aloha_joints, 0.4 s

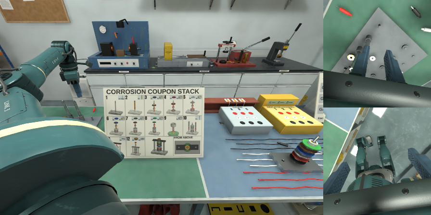R joints 132 30 -81 93 -48 115 -104, 336 -112 449, 0 0 -100, 0 -100 0, 110. L joints 63 94 -50 46 -98 101 -67, 229 771 190, -2 0 -100, -32 -95 1, 28. Torso joints 394. Base. Head 44 34. Camera 94 60 501, 60 57 -56, 69 -72 0
[1.098, 1.643, -0.873, 0.805, -1.716, 1.769, -1.164, 0.26, 2.312, 0.519, -1.417, 1.616, -0.840, 2.000, -1.824, 1.00, 0.394, 0.000, 0.000, 0.000, 0.766, 0.595]

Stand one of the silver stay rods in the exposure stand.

[1.099, 1.642, -0.871, 0.809, -1.719, 1.771, -1.160, 0.26, 2.310, 0.521, -1.418, 1.615, -0.842, 2.000, -1.828, 1.00, 0.394, -0.056, 0.055, 0.000, 0.766, 0.595]
